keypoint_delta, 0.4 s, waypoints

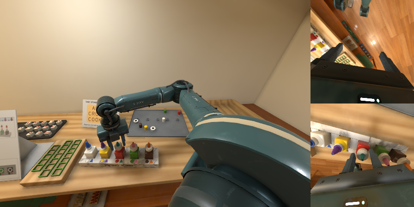R -170 407 303, 0 100 0, 89 0 45, 41. L -318 237 -13, 0 100 0, -67 0 -74, 110. Base. Head -48 31. Camera 516, 0 52 85, 100 0 0

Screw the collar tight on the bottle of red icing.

R500500499542500468458501533 L500500500 B500500500
